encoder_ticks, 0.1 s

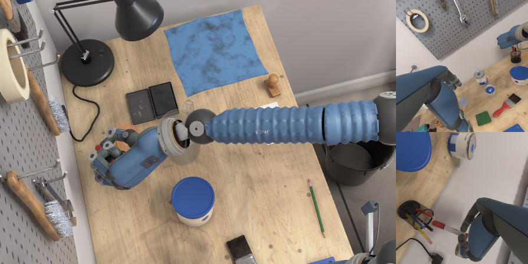R joints 102 -4 -44 38 -79 17 32, 1116 -506 244, 63 -69 -36, 66 72 -22, 0, tips 31 55 176, 33 90 179, 11 72 101, -19 69 90. L joints 133 13 59 83 100 61 -114, 773 11 383, 0 0 -100, -100 0 0, 154, tips 26 17 196, 37 -167 199, 7 -168 200, -22 -169 194. Torso joints 333. Camera 977 220 1713, -7 -43 -90, -97 25 -4
3210,2006,1550,2481,1150,2243,2408,0,31,55,176,33,90,179,11,72,101,-19,69,90,3561,2192,2714,2994,3186,2741,755,154,26,17,196,37,-167,199,7,-168,200,-22,-169,194,333

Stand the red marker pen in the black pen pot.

3197,2002,1550,2480,1161,2224,2391,0,32,61,174,34,85,176,11,72,101,-19,69,90,3561,2192,2714,2994,3186,2741,755,154,26,17,196,37,-167,199,7,-168,200,-22,-169,194,333
